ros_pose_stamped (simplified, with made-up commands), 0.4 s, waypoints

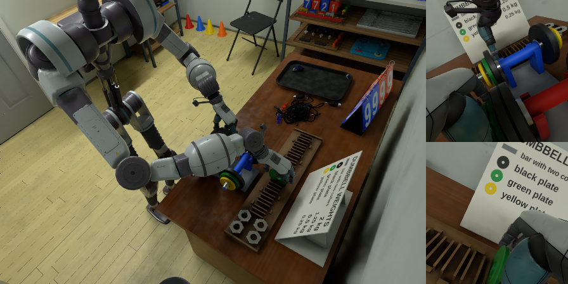R 773 117 70, 0 14 -99, 100 -2 0, 66, tips 21 -1 153, 21 116 155, 8 54 93. L 457 185 92, 0 -13 -99, -100 1 0, 57, tips 20 -6 153, 21 -110 155, 9 -55 79. Base. Camera 990 -549 1090, -42 50 -75, 82 56 -9
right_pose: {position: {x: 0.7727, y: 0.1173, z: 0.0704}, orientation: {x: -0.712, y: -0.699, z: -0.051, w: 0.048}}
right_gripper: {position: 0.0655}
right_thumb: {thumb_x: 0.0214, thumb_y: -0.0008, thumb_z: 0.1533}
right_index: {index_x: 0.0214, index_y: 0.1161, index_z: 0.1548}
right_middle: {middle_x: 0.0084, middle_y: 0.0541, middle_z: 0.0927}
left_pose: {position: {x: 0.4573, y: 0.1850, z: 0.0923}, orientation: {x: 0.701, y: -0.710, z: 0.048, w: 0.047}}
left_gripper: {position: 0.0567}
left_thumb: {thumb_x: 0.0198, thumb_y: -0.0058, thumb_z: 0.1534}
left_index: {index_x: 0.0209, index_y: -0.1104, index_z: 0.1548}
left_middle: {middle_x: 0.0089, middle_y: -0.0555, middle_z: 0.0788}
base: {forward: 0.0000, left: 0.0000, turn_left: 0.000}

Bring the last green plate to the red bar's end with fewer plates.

right_pose: {position: {x: 0.7726, y: 0.1172, z: 0.0705}, orientation: {x: -0.712, y: -0.699, z: -0.051, w: 0.048}}
right_gripper: {position: 0.0577}
right_thumb: {thumb_x: 0.0214, thumb_y: 0.0042, thumb_z: 0.1533}
right_index: {index_x: 0.0215, index_y: 0.1099, index_z: 0.1548}
right_middle: {middle_x: 0.0084, middle_y: 0.0541, middle_z: 0.0928}
left_pose: {position: {x: 0.4572, y: 0.1837, z: 0.0922}, orientation: {x: 0.701, y: -0.710, z: 0.048, w: 0.047}}
left_gripper: {position: 0.0579}
left_thumb: {thumb_x: 0.0199, thumb_y: -0.0050, thumb_z: 0.1534}
left_index: {index_x: 0.0209, index_y: -0.1113, index_z: 0.1549}
left_middle: {middle_x: 0.0089, middle_y: -0.0555, middle_z: 0.0787}
base: {forward: 0.0000, left: 0.0001, turn_left: 0.000}
